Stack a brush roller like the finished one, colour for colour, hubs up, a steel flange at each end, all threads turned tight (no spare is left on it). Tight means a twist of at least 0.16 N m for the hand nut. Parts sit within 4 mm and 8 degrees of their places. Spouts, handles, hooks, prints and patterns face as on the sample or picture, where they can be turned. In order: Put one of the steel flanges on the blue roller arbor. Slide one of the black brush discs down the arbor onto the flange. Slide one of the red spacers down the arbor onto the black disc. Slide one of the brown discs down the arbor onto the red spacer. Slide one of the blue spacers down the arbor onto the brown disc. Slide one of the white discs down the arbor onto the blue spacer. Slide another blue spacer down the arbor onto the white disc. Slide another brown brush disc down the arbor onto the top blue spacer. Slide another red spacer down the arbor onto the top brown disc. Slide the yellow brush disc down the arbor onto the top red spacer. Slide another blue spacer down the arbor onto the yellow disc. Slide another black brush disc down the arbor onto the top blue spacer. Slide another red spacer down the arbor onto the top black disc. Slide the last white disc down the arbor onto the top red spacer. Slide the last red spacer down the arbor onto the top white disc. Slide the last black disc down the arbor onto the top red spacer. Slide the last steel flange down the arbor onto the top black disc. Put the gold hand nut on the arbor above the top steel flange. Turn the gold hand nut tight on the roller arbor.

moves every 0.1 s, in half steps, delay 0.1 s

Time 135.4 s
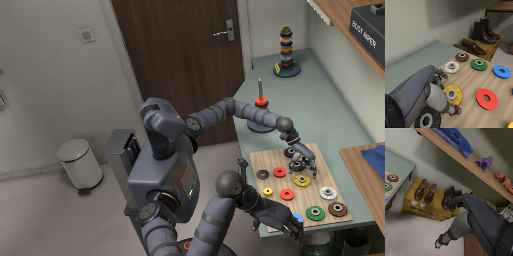C539 R523718393500600500598500479096t515488623i521606624m504606625r487607622l472604602e456720351 L570801515478587457409497541057t515502625i515404625m506456574r490460566l479461559e500762602

L500520500
L500536502
L500540502
L500534500t500497500i501503500
L500520500t500496500i501504500
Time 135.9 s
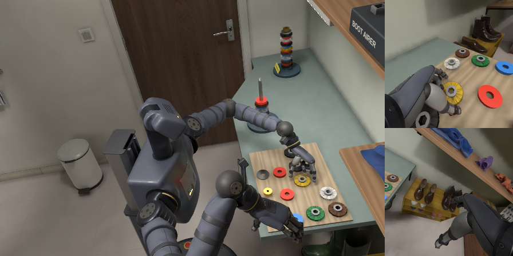C539 R523718393500600500598500479096t515488623i521606624m504606625r487607622l472604602e456720351 L569808515478587457409497541057t515502625i515404625m506456574r490460566l479461559e499764601

L500508500i500504500
Lt500497500i500504500
Lt500497500i500505500
Lt500497500
Lt500497500i500505500
Lt500502500i500505500
Lt500498500i500504500
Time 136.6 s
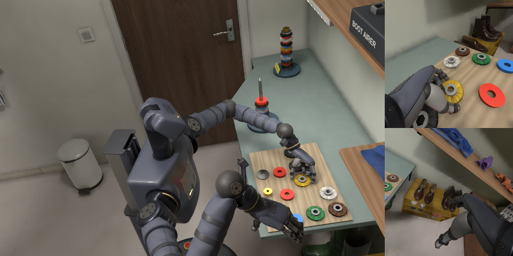C539 R523718393500600500598500479096t515488623i521606624m504606625r487607622l472604602e456720351 L570809515478587457409497541047t515496625i515412625m506456574r490460566l479461559e499765601

Lt500492500i500507500m500500498r500500498l500499498
Lt500486500i500511500m500500497r500500497l501500497
Lm500500497l501499497
Lt500487500i500514500m500500497r500500497l501499497
L500498500m500500497r500500497
